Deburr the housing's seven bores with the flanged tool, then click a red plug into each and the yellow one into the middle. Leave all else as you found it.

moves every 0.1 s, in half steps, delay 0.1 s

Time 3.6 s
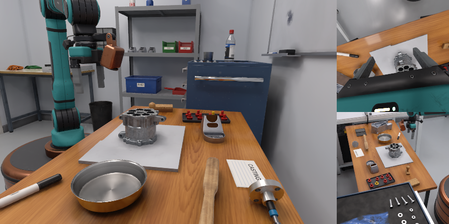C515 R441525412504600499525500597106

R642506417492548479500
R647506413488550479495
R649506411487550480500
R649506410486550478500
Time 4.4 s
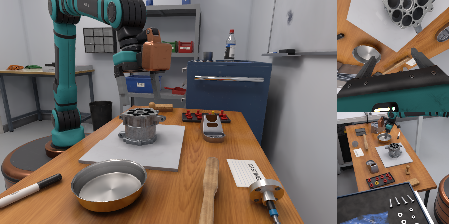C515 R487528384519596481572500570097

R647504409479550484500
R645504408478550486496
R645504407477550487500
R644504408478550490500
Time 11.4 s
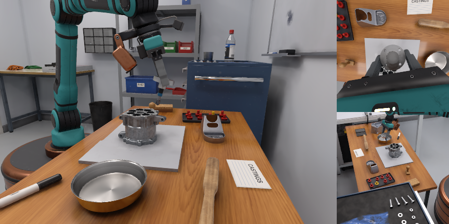C515 R497517404533594503509499400061

R441508569496546468500
R452510555496536474500
R467510537498524484500
R480510522499514492500
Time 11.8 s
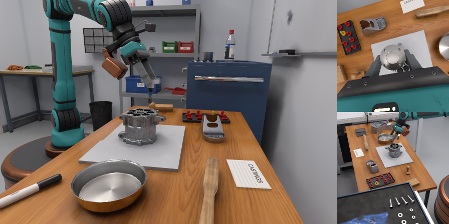C515 R487519416550586490482500402061

hold
hold
hold
hold
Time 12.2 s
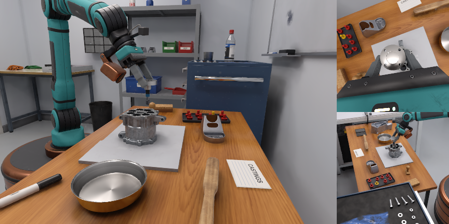C515 R485521418552584487476500403061

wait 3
R499506502
R499516502
R499528502
R499532502
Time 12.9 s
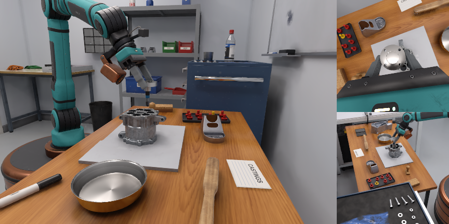C515 R485522418552584487476500403061

R501528506
R505520511
R500508515
R491500515
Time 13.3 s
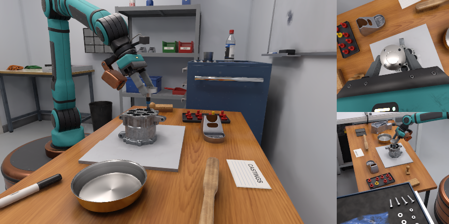C515 R486527419552584487476500403061

R481496507
R477496500
R481498488
R489498482
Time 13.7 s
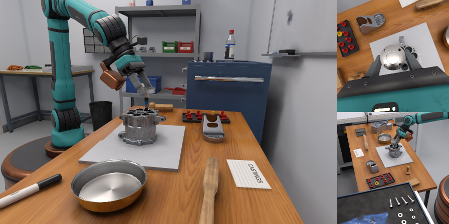C515 R483527420552584486476499403061

R499496480
R509496479
R517496485
R521496495
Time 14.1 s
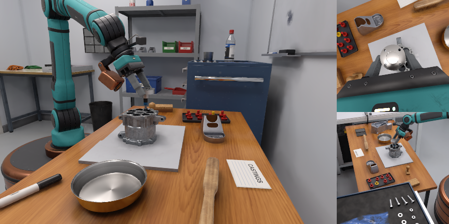C515 R484527417552584487476500403061

R522494507
R519494518
R510494524
R501496527
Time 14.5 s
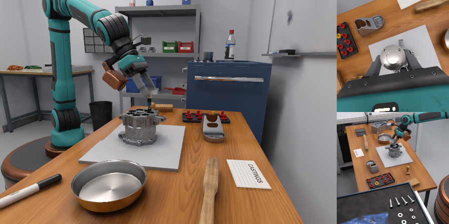C515 R487527417551585487476500403061

R490496525
R480496519
R476496510
R473496501
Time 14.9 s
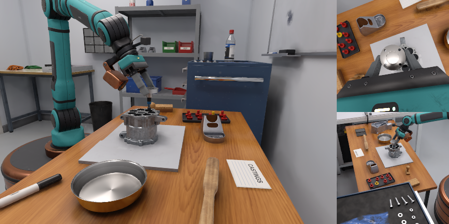C515 R486527420552584486476499403061

R477498489
R483496482
R494496477
R505496478
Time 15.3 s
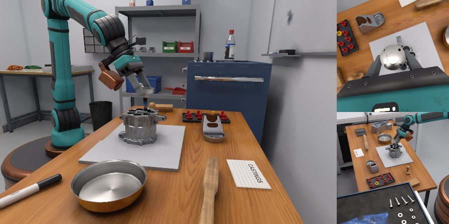C515 R483527419552584487476500403061

R514496482
R520496491
R523496502
R522496513
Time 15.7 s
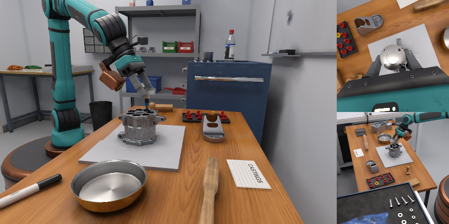C515 R485527416552585487476500403061

R514496521
R504496526
R494496524
R485494520
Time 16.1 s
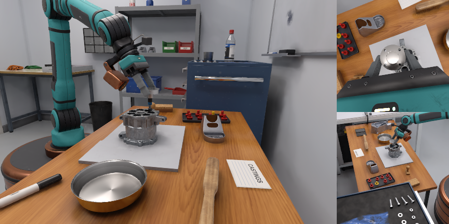C515 R487528419551585486476499403061

R482492509
R481488499
R489478490
R493468489
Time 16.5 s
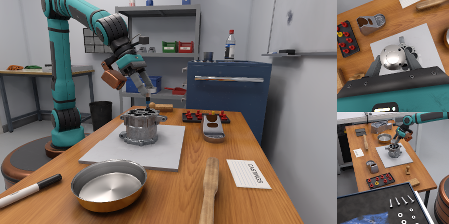C515 R485527420552584487476500403061

R479472499
R461484508
R455504511
R465516509
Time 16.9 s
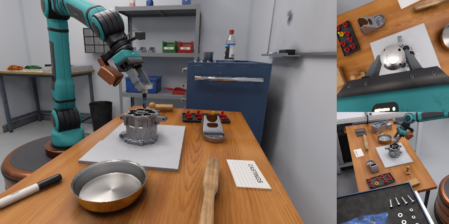C515 R482524419552585487476500403061

R480522511
R487518514
R487508514
R483502506
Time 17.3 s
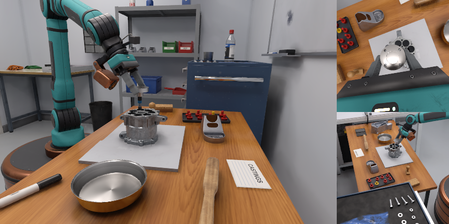C515 R478527421552584487476500403061

R484498494
R488496484
R497496480
R507496480
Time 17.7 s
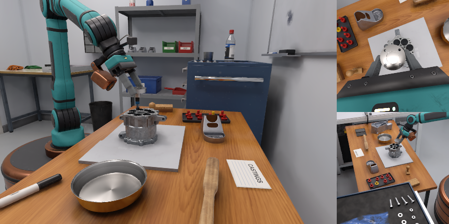C515 R476527420552584487476500403061

R516496488
R522496497
R522496507
R518496516
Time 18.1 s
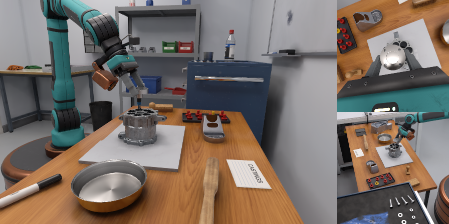C515 R478527418551585488476500403061

R510496524
R501496527
R489496523
R480496519
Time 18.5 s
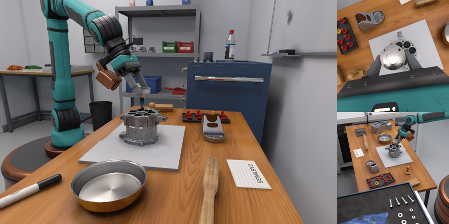C515 R480528420551585487476499403061

R476496510
R473496501
R479496489
R485496481
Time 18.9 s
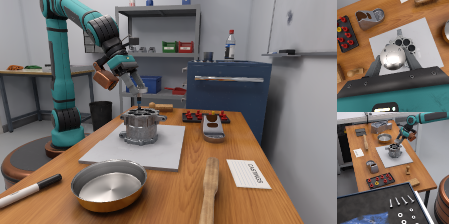C515 R477527422552584486476499403061

R496496476
R505496478
R515496484
R521496493
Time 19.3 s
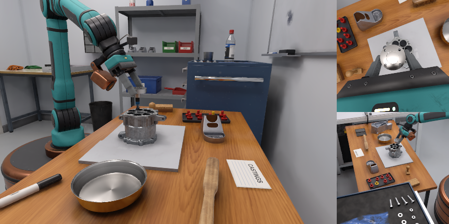C515 R476527418552584488476501403061

R523496502
R519496512
R514496521
R504496526
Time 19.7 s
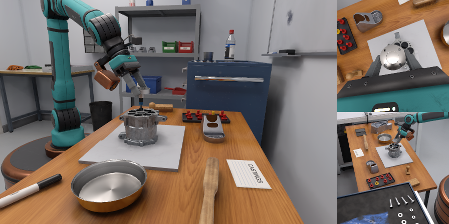C515 R480527418551585487476500403061

R492496527
R483496521
R478496512
R476496502502500500500
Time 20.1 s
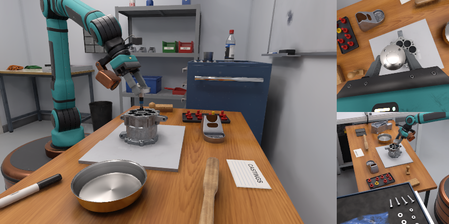C515 R479527422552584486476499403061

R482494492
R491488488
R501476489
R509468494
